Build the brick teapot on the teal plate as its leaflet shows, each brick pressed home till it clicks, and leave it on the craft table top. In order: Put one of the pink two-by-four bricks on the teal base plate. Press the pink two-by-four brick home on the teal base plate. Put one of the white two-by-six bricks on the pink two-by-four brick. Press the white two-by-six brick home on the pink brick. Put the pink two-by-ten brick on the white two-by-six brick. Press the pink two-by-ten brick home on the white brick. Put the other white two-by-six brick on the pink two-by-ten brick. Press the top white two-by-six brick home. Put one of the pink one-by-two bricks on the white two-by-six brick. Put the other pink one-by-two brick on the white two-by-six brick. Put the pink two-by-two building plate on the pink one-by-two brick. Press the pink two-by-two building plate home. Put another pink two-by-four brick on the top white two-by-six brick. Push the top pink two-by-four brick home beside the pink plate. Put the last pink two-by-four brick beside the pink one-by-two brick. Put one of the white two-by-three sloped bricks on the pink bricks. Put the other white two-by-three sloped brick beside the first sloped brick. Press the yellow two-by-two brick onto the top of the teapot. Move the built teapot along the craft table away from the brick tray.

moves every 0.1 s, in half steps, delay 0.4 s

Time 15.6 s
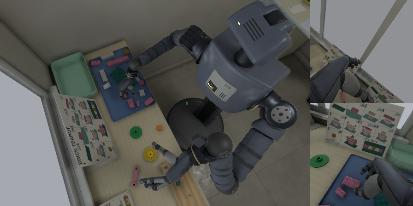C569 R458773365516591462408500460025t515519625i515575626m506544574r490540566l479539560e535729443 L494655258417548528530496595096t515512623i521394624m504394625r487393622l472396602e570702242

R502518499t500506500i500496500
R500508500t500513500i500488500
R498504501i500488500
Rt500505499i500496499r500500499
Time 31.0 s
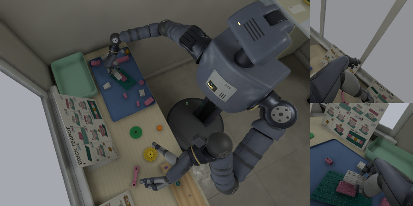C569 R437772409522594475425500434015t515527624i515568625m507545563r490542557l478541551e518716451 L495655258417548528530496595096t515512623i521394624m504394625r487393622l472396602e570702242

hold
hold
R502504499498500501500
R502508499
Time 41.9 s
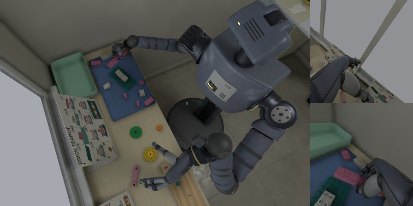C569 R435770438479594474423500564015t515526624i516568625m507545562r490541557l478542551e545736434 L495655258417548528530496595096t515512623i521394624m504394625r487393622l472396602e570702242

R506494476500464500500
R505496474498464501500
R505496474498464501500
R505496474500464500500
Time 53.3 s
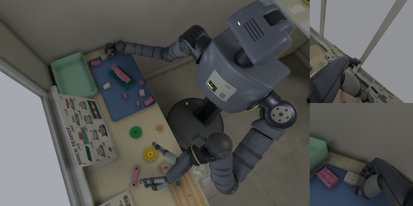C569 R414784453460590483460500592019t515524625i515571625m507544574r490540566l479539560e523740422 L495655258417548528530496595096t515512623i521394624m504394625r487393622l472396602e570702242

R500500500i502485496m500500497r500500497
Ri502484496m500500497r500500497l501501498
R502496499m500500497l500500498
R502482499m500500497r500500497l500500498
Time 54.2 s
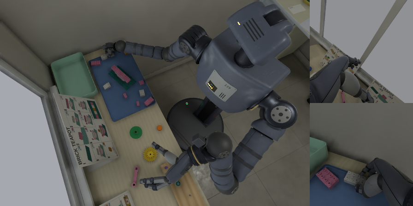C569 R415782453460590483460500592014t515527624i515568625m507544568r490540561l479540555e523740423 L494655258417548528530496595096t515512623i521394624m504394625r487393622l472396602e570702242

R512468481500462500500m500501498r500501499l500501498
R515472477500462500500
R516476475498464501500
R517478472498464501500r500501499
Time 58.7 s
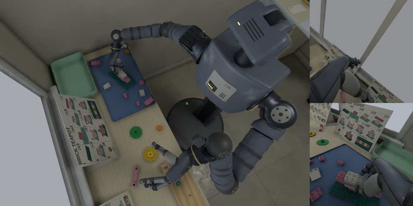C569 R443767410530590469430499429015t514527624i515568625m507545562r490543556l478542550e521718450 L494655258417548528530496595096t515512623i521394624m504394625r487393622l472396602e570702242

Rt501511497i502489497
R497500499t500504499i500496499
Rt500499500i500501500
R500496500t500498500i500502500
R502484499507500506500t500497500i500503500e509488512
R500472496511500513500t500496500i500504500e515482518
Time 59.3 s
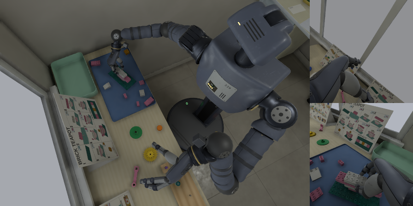C569 R443767410530590469430499429015t515526624i515568625m507545562r490543556l478542550e521718450 L495655258417548528530496595096t515512623i521394624m504394625r487393622l472396602e570702242

R493474488516500515500t500496500i500504500m500499505r500500503l500498504e509486514
R488486479520500518500t500497500m500499506r500499503l500499503
R482496475520500520500m499500506r500498507l501498506
R483502477520500518500t501499500m499500506r500499503l501499503
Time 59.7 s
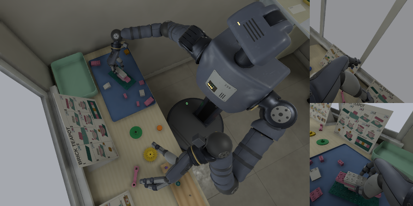C569 R443766410529591471430499429019t514524624i515570625m507545562r490543556l478542550e522717451 L494655258417548528530496595096t515512623i521394624m504394625r487393622l472396602e570702242

R490508485m500500506r500500502
R496512495503500503500r500500502l500500502
R499520503m500500502l500500503
R500526504r500500502l500500502
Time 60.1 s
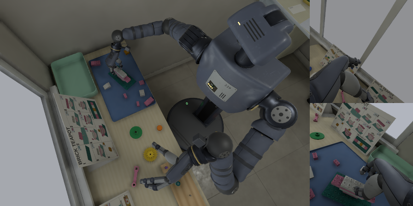C569 R440762406516597484430500429024t514520624i515574625m507544568r490541560l478540554e523715453 L495655258417548528530496595096t515512623i521394624m504394625r487393622l472396602e570702242

R502534506t499499501r500500502l501500502
R500544506
R500550506
R501550508t497499501r500499501
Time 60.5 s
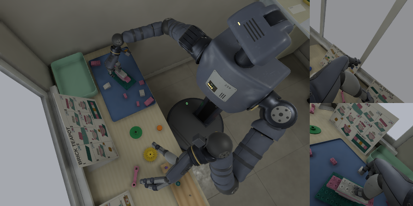C569 R438764405511599489430500428025t516520624i515574625m506544574r490541563l478539558e522715453 L495655258417548528530496595096t515512623i521394624m504394625r487393622l472396602e570702242

R503552507t496499501
Rt494499501
hold
Rt493499501
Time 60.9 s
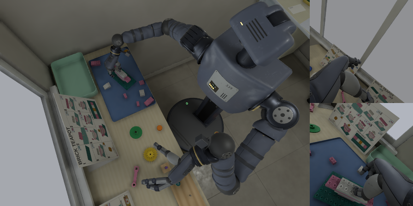C569 R437765405511599490430501429025t518519624i515574625m506544574r490541565l479539560e521715452 L496655258417547528530496595096t515512623i521394624m504394625r487393622l472396602e570702242

R505548507t492499501
R506534504t491499502
R506518504
R505504502t492499501
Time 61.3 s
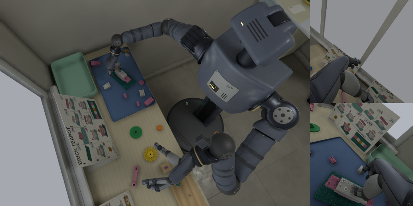C569 R437766405511599491430502429025t519519624i515574625m506544574r490540566l479539560e520715452 L496655258417547528530496595096t515512623i521394624m504394625r487393622l472396602e570702242

R504492500
R503480501t494498500
R505468496497496503500t500499499
R515466477499484503500t505500499
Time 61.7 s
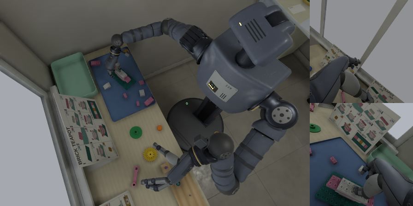C569 R438765405512599491430502429024t516520625i515574625m506544574r490540566l479539560e521715453 L495655258417548528530496595096t515512623i521394624m504394625r487393622l472396602e570702242

R526472460500474500500t506501499
R534492449500468500500
R539512440500466500500
R541522438500466500500
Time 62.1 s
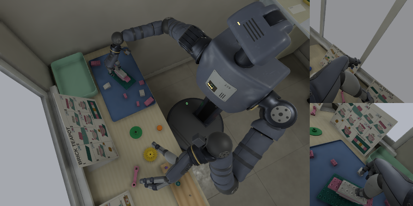C569 R439760404511599490432500427026t510518625i515574625m506544574r490540566l479539560e522714454 L495655258417548528530496595096t515512623i521394624m504394625r487393622l472396602e570702242

R541524438498466501500e483500494
R541524440498466501500
R541524440500464500500
R541524438500464500500
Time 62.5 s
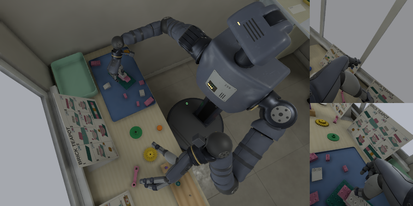C569 R447760392513599493452500412025t515519624i515574625m506544574r490540566l479539560e520713453 L494655258417548528530496595096t515512623i521394624m504394625r487393622l472396602e570702242

R541524438500466500500
R541524440500468500500
R541524440498468501500
R536522444498468501500
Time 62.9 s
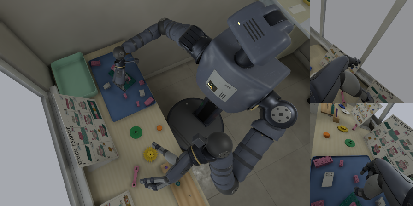C569 R456765379514599497477500403025t515519624i515574625m506544574r490540566l479539560e516714451 L495655258417548528530496595096t515512623i521394624m504394625r487393622l472396602e570702242

R533520451500472500500
R525516465500480500500
R517510477498488501500
R508504488498494501500
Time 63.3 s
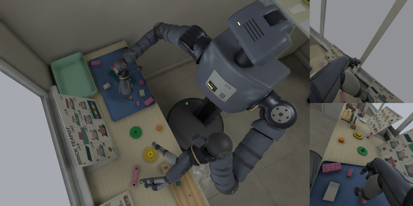C569 R465771365514599500503500400025t515519624i515574625m506544574r490540566l479539560e510716446 L495655258417548528530496595096t515512623i521394624m504394625r487393622l472396602e570702242

hold
hold
hold
R506512500
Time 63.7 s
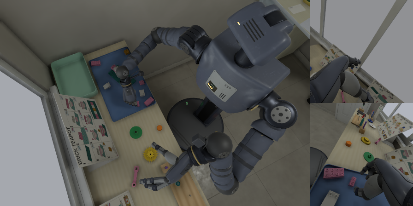C569 R470773358514599502516500401025t515519624i515574625m506544574r490540566l479539560e506720441 L494655258417548528530496595096t515512623i521394624m504394625r487393622l472396602e570702242

R513524500
R511536500
R506544500500502500500
R502536499
R500520500t500504500i500496500
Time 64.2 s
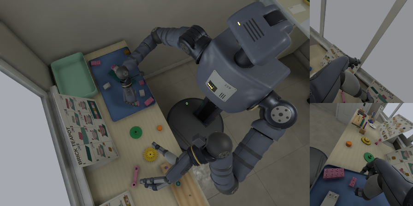C569 R470774358514599502517500401025t515519624i515574625m506544574r490540566l479539560e507720441 L494655258417548528530496595096t515512623i521394624m504394625r487393622l472396602e570702242

R500510500t500511500i500489500
Rt500511500i500489500
R500500500t500501500i500499500
Rt501505498i501495498m500500499r500500499l500500499
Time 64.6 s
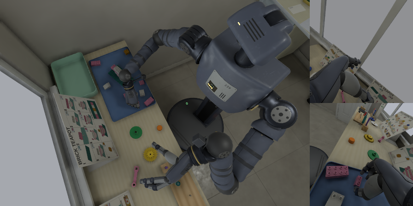C569 R472783358514599502516500401025t515519624i515574625m506544574r490540566l479539560e509723439 L494655258417548528530496595096t515512623i521394624m504394625r487393622l472396602e570702242

Rt501511496i502489496m500500497r500500497l500500497
Rt502515496i502486496l501500497
R500500500t501514497m500500497r500500497
Rt501514497m500500497r500500497l501501497
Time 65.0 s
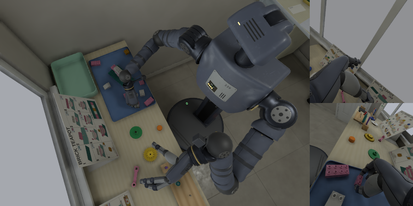C569 R472784358514599502516500401016t515525625i515569626m506544574r490540566l479539560e509724439 L495655258417548528530496595096t515512623i521394624m504394625r487393622l472396602e570702242

R500498500i501486497m500500497
R500484500m500500497r500500497l500500498
R498468505500502500500i502486496m500500497r500501497l500500498
R484456525500512500500
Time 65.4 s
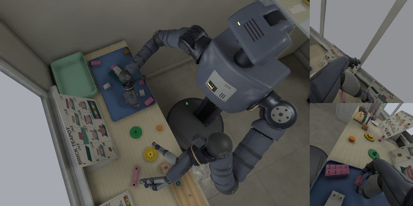C569 R472784358514599502516500401015t515526624i516567625m506544570r490540562l479539557e509724439 L495655258417548528530496595096t515512623i521394624m504394625r487393622l472396602e570702242

R470452550500522500500m500500497r500501498l500501498
R458452569500528500500
R452458578500530500500e524470536
R449460579500530500500m500501498r500501499l500501499
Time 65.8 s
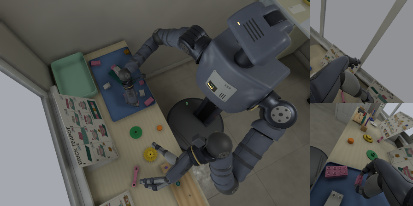C569 R471779359514599502514500401015t515526624i515567625m506544566r490540559l479540553e509722440 L494655258417548528530496595096t515512623i521394624m504394625r487393622l472396602e570702242

R449460579502530499500
R449460579502530499500
R449460579500530500500r499501499
R450462578500530500500
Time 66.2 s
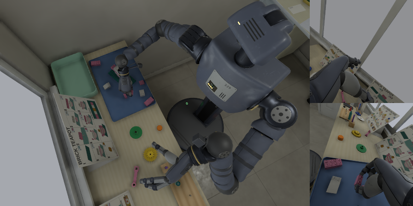C569 R461769375514599498492499400015t515526624i515567625m506544564r490541557l478541552e512714449 L494655258417548528530496595096t515512623i521394624m504394625r487393622l472396602e570702242

R449464581502530499500
R447468582502530499500
R447476582500530500500
R446490582501530502500
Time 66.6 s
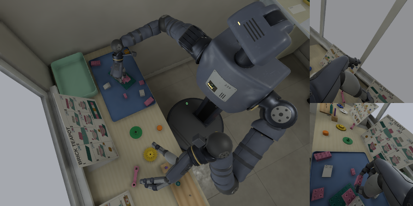C569 R450760392513599495470499405015t515526624i515567625m506545562r490542556l478542551e517710454 L494655258417548528530496595096t515512623i521394624m504394625r487393622l472396602e570702242

R449506581503530501500
R460532564502528499500e495500498
R471554543500526500500e500510494
R485552523501516502500
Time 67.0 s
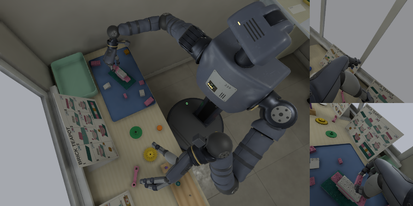C569 R439754408512599492451499413015t515526624i515567625m506545562r489542556l478542551e518708456 L495655258417548528530496595096t515512623i521394624m504394625r487393622l472396602e570702242

R496538508503508501500
R500520500
hold
hold
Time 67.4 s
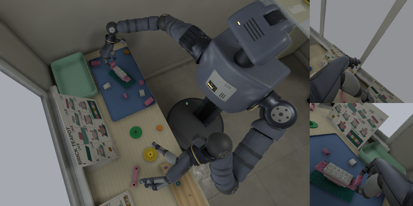C569 R430762423510599490432499427015t515526624i515567625m506545562r489542556l478542551e517709455 L494655258417548528530496595096t515512623i521394624m504394625r487393622l472396602e570702242

hold
R502504499
R502508499
R502508499
R500506500
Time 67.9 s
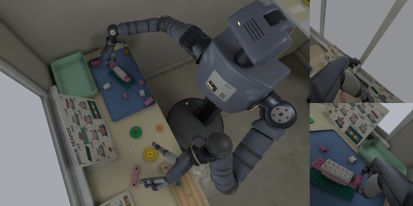C569 R429766423510599491430500428015t515526624i515567625m506545562r489542556l478542551e517711454 L495655258417548528530496595096t515512623i521394624m504394625r487393622l472396602e570702242

hold
R498502501
hold
R499500498
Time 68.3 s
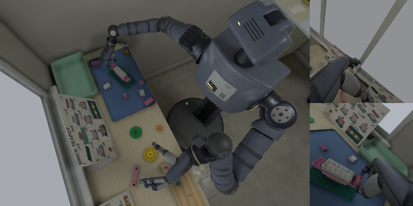C569 R430767423510599491431500428015t515526624i515567625m506545562r489542556l478542551e517711453 L494655258417548528530496595096t515512623i521394624m504394625r487393622l472396602e570702242

R501500497
R504500499
hold
R501500502
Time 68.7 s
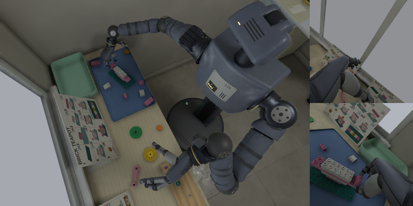C569 R429767423510599491431500428015t515526624i515567625m506545562r489542556l478542551e517712453 L495655258417548528530496595096t515512623i521394624m504394625r487393622l472396602e570702242

hold
R498502501
R500506500
R500510500
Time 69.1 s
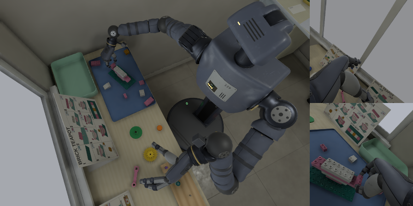C569 R430767423510599491431500428015t515526624i515567625m506545562r489542556l478542551e517712453 L494655258417548528530496595096t515512623i521394624m504394625r487393622l472396602e570702242

R500512500
R500512500499502498500
hold
R500508500500500500500
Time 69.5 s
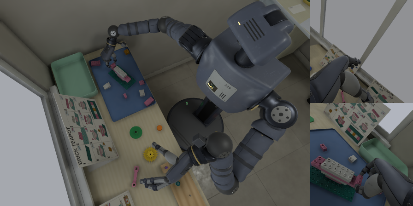C569 R429768423510599491431500428015t515526624i515567625m506545562r489542556l478542551e517712453 L495655258417548528530496595096t515512623i521394624m504394625r487393622l472396602e570702242

hold
hold
R500502500t501508499i501494499
R500498500t500501500i500500501
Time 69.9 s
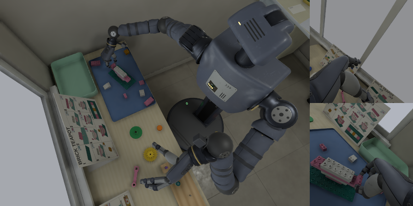C569 R429768423510599490430500429015t515526624i516567625m506545562r489542556l478542551e517712453 L495655258417548528530496595096t515512623i521394624m504394625r487393622l472396602e570702242

R500498500t500499500i500501500
R500496500t500497500i500502500
R502482499t500496500i500503500
R502468499500504500500i500503500
R504464494497514499500t500497500m500499503r500499502l500499501
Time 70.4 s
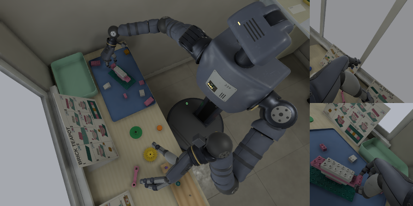C569 R429768423510599490430500429017t515525624i516568626m506545562r489542556l478542551e517712453 L494655258417548528530496595096t515512623i521394624m504394625r487393622l472396602e570702242

R508468486497526497500i500502500m500499507r501497503l500498504
R513476478496534495500i500502500m500498507r500499506l500499503
R517484472494536496500t500499500m500500506r500499504l501499506
R520492467495536498500i500502500m500500505r500500503
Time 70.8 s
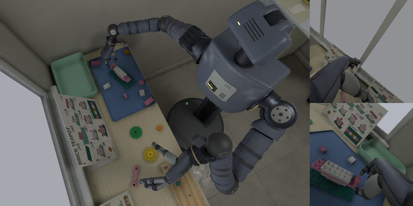C569 R430764422510599490428500430022t515521624i515572625m506545562r489542556l478542551e518711454 L494655258417548528530496595096t515512623i521394624m504394625r487393622l472396602e570702242

R519496465495536498500r500500502l501499504e533508503
R521500466495536498500r500500502e532510501
R521502466495536498500m500500501r500500502
R521502464493536498500r500500502
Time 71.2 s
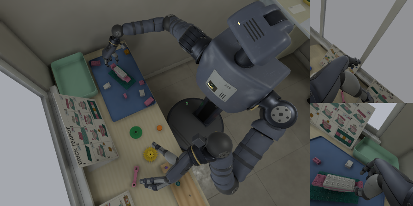C569 R432759418510598485415500448024t515520624i515573625m506543570r490540561l478540556e524711456 L494655258417548528530496595096t515512623i521394624m504394625r487393622l472396602e570702242

R521502464493536498500r500500502
R521504466494536500500
R521502466494534500500
R521502464494534500500
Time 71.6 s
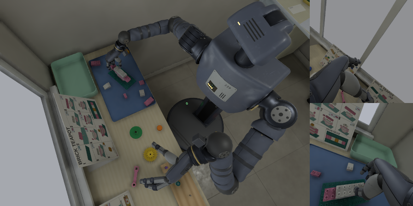C569 R437759409505597478403500476025t515519624i515575625m506543574r490540564l479539559e531714456 L495655258417548528530496595096t515512623i521394624m504394625r487393622l472396602e570702242

R521504464496536500500
R521504464496536500500
R521504464494536500500
R521506466494536502500
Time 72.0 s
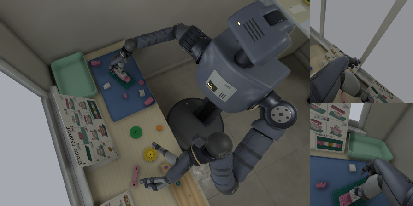C569 R442759402499596473400499503025t515519624i515575625m506543574r490540566l479539560e538722450 L495655258417548528530496595096t515512623i521394624m504394625r487393622l472396602e570702242

R521508466494536502500
R521508466496534501500
R521508464496534501500
R519512465495536504500e518530435
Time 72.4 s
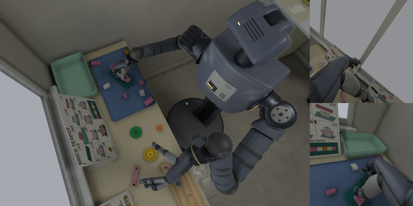C569 R446760394490595470405500531025t515519624i515575625m506543574r490540566l479539560e543733439 L494655258417548528530496595096t515512623i521394624m504394625r487393622l472396602e570702242

R520514467495536504500e515520449
R520516467497534503500e509514460
R520520469497534503500e503512467
R517524472497536503500e501510470
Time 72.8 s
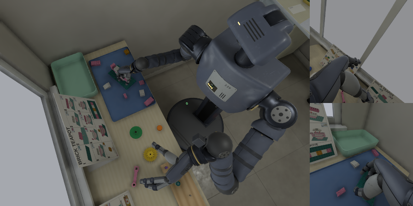C569 R450762386480593470417500555025t515519624i515575625m506543574r490540566l479539560e548742425 L495655258417548528530496595096t515512623i521394624m504394625r487393622l472396602e570702242

R514528475497536503500e498510471
R512530481497532503500e494508479
R508532486497530503500e492506484
R504524492497522503500e490502491
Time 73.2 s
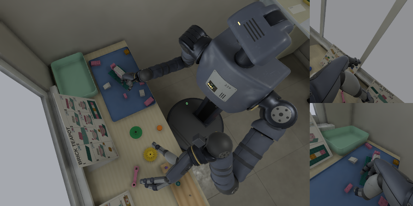C569 R454765380471592474432500573025t515519624i515575625m506543574r490540566l479539560e551746415 L495655258417548528530496595096t515512623i521394624m504394625r487393622l472396602e570702242

R503516497499514503500e490502497
Re494502500
R500502500500502500500
hold
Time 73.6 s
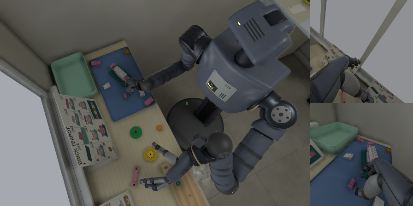C569 R456772376462590481455500589025t515519624i515575625m506543574r490540566l479539560e550747410 L495655258417548528530496595096t515512623i521394624m504394625r487393622l472396602e570702242

hold
R487508494e478498510
R475518490e459496516
R473534491500498500500e469498508
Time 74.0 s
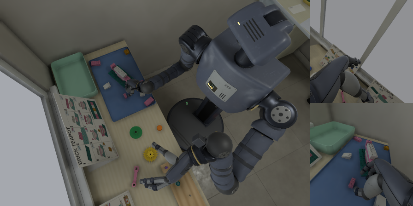C569 R456774375460590482459500591025t515519624i515575625m506543574r490540566l479539560e549748410 L495655258417548528530496595096t515512623i521394624m504394625r487393622l472396602e570702242

R480544493e487500499
R490538495
R497522499t500504500i500496500
R502512499t500512500i500489500
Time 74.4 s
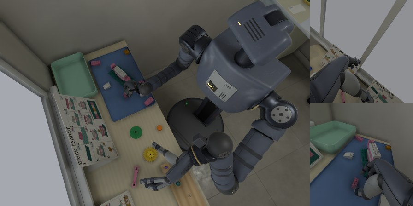C569 R453776374460590482459500591025t515519624i515575625m506543574r490540566l479539560e544747411 L495655258417548528530496595096t515512623i521394624m504394625r487393622l472396602e570702242

Ri500488500
R500502500t500501500i500498500
Rt501505498i501494498m500500499r500500499l500500499
Rt501511496i501489496m500500497r500500497l501500497
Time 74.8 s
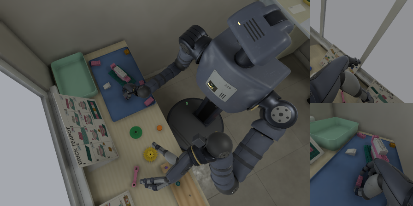C569 R451783373460590482458500591024t515520624i515574625m506543574r490540566l479539560e543747411 L495655258417548528530496595096t515512623i521394624m504394625r487393622l472396602e570702242

Rt501515496i502486496
Rm500500497r500500497l501501497
Rt501515496i502486496m500500497r500500497l501500497
R500496500m500500497l500500498
R500482500m500500497r500500497l500500498
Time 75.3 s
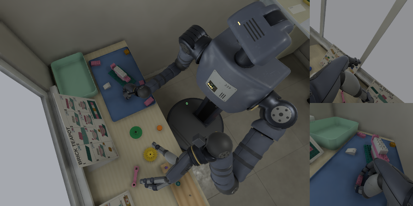C569 R451784373460590482458500591015t515526624i515568625m506543573r490540565l479539558e543747410 L495655258417548528530496595096t515512623i521394624m504394625r487393622l472396602e570702242

R501468502500498500500
R500468504500486500500m500500497r500501497l500501498
R500476506500472500500
R501480508500466500500e497476565
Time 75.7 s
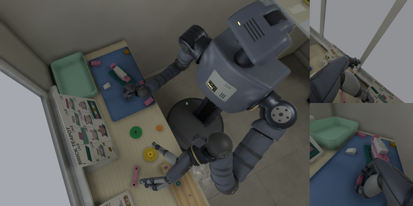C569 R451784373460590482458500591014t515526624i516568625m507543569r490540561l479539555e543747410 L495655258417548528530496595096t515512623i521394624m504394625r487393622l472396602e570702242

R500480511500464500500m500501498r500501499l500501499
R499480513500464500500
R501482515500464500500
R502482516500462500500m500501499r499501499l500501499
